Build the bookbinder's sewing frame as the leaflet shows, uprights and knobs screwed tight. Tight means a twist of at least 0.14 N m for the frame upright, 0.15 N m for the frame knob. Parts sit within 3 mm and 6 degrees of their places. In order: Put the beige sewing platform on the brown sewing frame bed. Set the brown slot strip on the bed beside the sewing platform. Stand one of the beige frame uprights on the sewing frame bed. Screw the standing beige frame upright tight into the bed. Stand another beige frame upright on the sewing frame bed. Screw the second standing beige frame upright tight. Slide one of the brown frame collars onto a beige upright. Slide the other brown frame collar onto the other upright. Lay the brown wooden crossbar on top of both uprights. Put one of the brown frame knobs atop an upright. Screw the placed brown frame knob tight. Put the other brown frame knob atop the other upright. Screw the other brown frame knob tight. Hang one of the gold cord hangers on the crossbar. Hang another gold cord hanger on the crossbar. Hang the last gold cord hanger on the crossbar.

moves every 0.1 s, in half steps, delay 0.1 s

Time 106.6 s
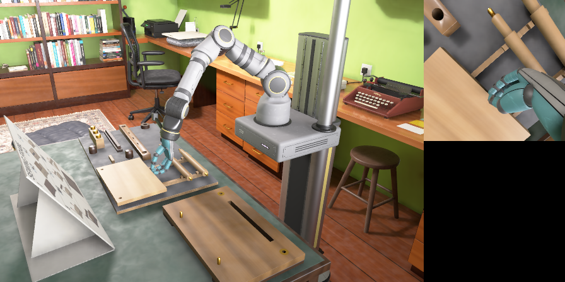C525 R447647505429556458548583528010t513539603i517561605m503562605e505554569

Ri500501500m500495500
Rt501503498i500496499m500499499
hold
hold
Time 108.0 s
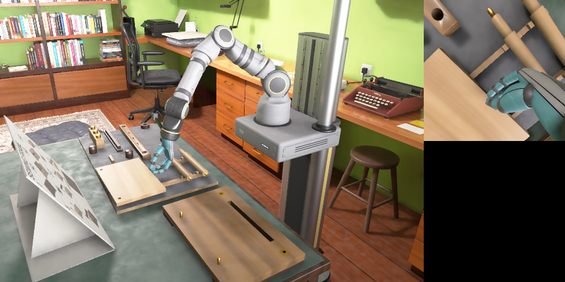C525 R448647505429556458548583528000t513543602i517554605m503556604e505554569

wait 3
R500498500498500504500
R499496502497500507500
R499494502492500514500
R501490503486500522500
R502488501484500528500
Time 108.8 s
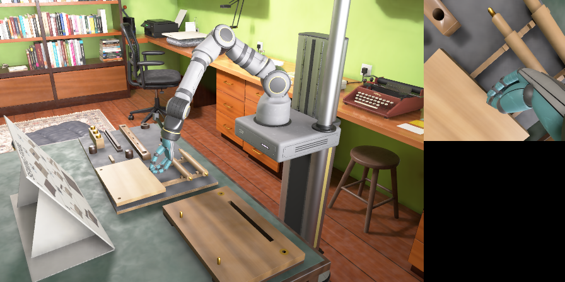C525 R447646505426552457544586526000t513543602i517553605m503556604e507551568

R502484501481500533500t499493503i500501501m500500501
R504484502481500533500t499494503i500497501m500496501e548460455
R507484503480500531500
R507484503482500527500i500494500m500495500
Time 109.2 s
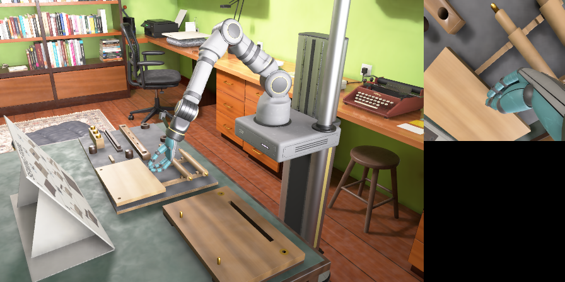C525 R447643505418533453528594518004t512537604i517552606m503554605e513545562

R504484502483500523500i500494500m500494500
R499486497486500518500i500494500m500494500
R499488497i500494500m500494500
R499492497495500507500i500495499m500494499
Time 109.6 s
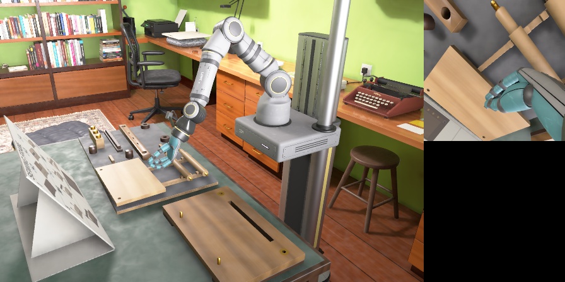C525 R448641505415520451517598510000t512536605i517546606m503548606e511546567

Rt501506498i500494498m500498499
Rt502517493i499488495m501496497
Rt501509497i499494498m500499499
Rt501504499i500496499m500501500
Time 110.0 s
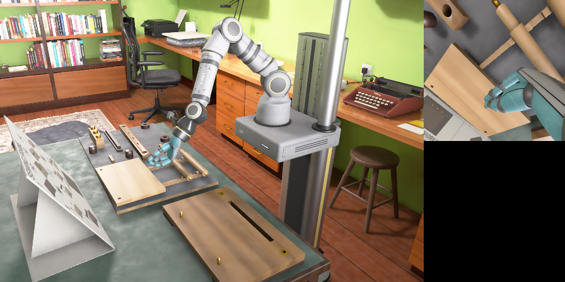C525 R448640505415517451515598509000t511538604i518543606m504544604e511546567

Rm500500501
Ri500496498
R499502502502500496500t501502499i500498499m500501500
R499504502507498488500t501494500i500506501m500506501
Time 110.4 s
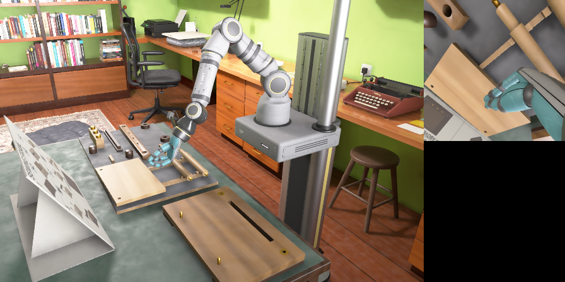C525 R448640505415518451515598509000t511536605i518542605m504545605e511546567

R497504501512500481500t501484500i501512501m500511500e530480456
R496500498515500476500t501480499i501517500m500516500e535478445
R493496497515500476500i500518499
R492494494513500475500i499512499m500508500e502500490
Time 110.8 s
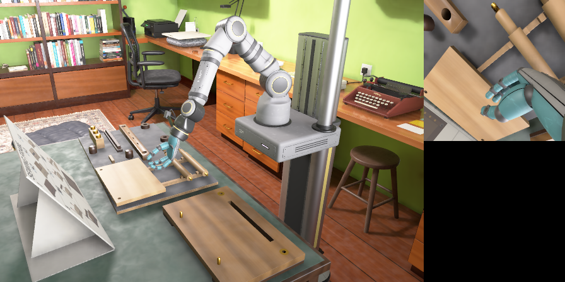C525 R447641506418530452526595516027t512519604i519557606m503560605e515544561

R492498494515500471500t500497500
R493504495520498463500
R495506496524498454500
R495506496529498449500
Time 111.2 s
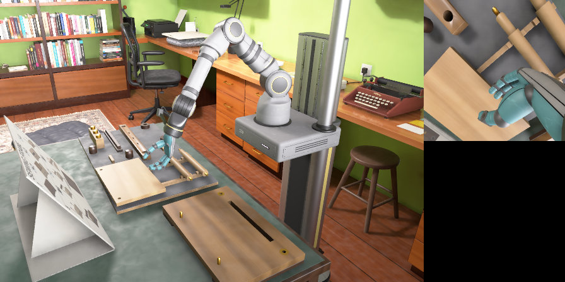C525 R446642505424548457541588525035t512516604i518563605m503563605e510548565

R493506495527498448500
R493510495528498451500
R493516495524498456500
R496524498519498467500
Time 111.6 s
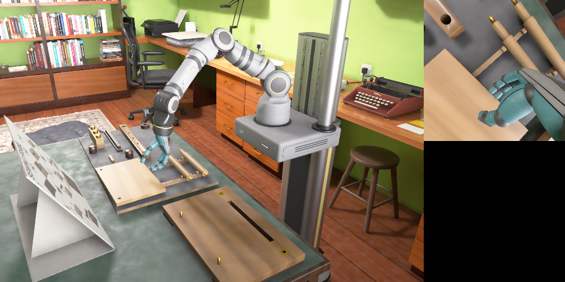C525 R446644504440572465562569537034t512516604i518563605m503563605e503558564

R499530497511498479500
R498536499507500488500
R495532498
R489522495
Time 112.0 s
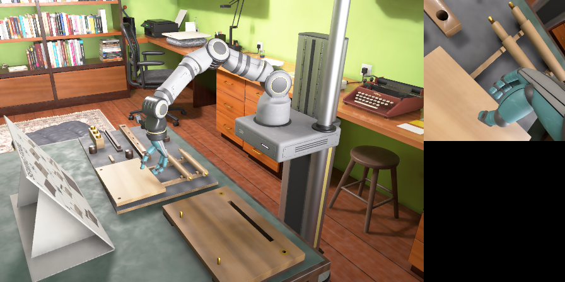C525 R446649504448580469568560541034t512516604i518563605m503563605e500565560

R484512493499500502500
R482504490498500504500
R485500494494500508500
R491494496491500516500
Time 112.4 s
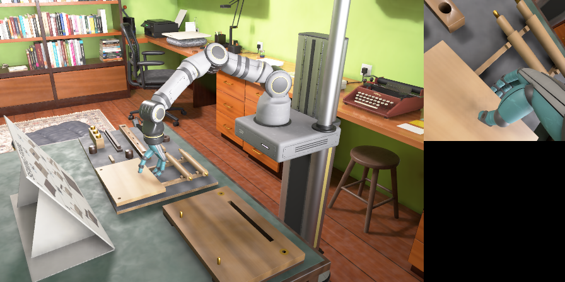C525 R443651503448579468568561541035t512516604i518563605m503563605e499567559

R496492498486500522500
R502492501485500524500
R504492502487500520500i500498500
R503494503491500516500
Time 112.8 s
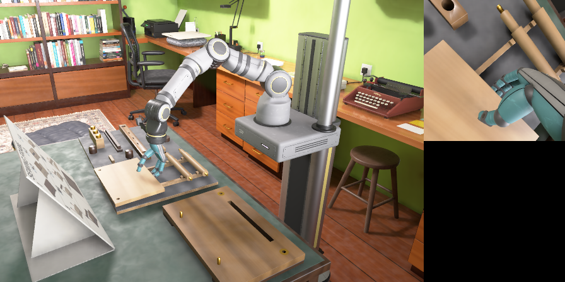C525 R443649502439570463560571536035t512516604i518564606m503563605e501562562

R501496503m500499500
hold
Ri500498499
hold
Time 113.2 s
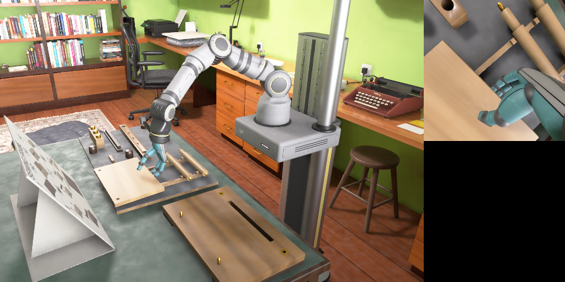C525 R443649503436567462557575535034t512516604i518562605m503563605e502560563

hold
R500496500495500507500t500505500i500500501m500495500
R500494500489500515500i500501500
R501492503485500524500m500499500
R501492503484500526500t500504500m500501499
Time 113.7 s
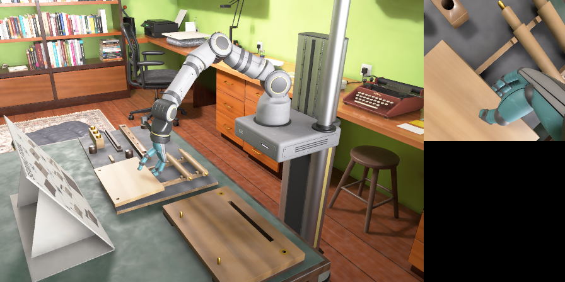C525 R443648502432561459552579532029t512520604i518563605m503560606e503558563

R501492503488500519500t500504500
R502494501t500504500
Rt500504500i500501500
Rt500503500m500499500
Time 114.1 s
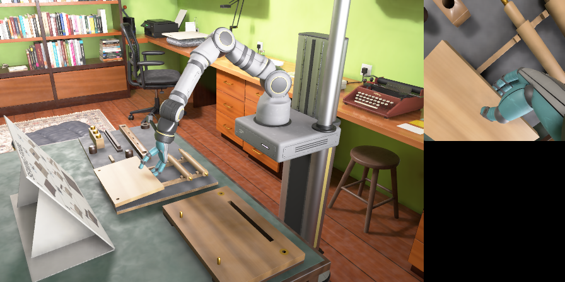C525 R443647503427553456546585527026t513524604i518564605m503563605e505554564

Rt500503500
Rt500503500
Rt500503500
Rt500503500i500501500
Rt500503500
Rt500503500
Rt500503500m500499499
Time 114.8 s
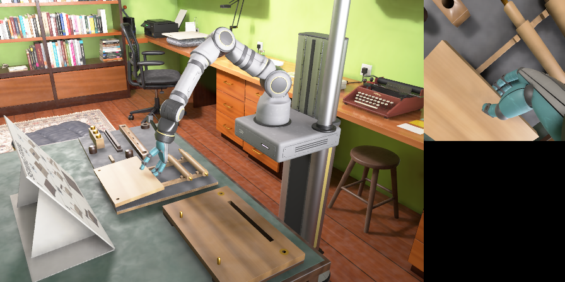C525 R443647503427553456546585527022t513530604i518565605m503563606e505554564

Rt500503500
Rt500503500
Rt500503500m500499500
Rt500504500m500499500
Rt500501500i500499501
Rt501510495i500492499m500495498
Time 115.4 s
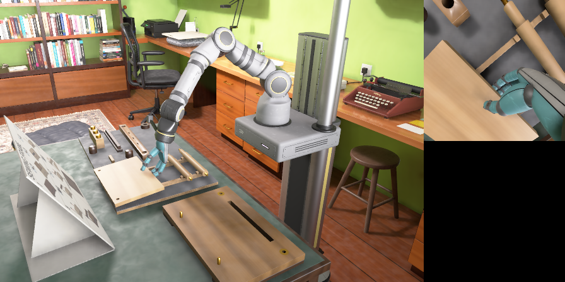C525 R443647502427553456546585527017t513535605i518566605m503564606e505554564

Rt503521488i499483496m500491497
Rt505530480i499476493m500487496
R499498502498500504500t504526482
R501494503496500509500t504524484m501487496
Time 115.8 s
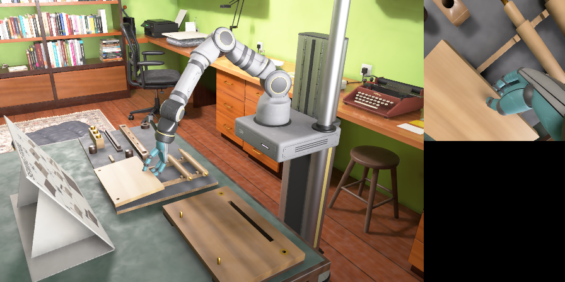C525 R443647502427553456546585527007t514542601i517561605m503562605e505554564

R501490503490500518500i500478493
R499486502485500524500
R502486501483500530500i499479493m500488496
R502484501484500528500
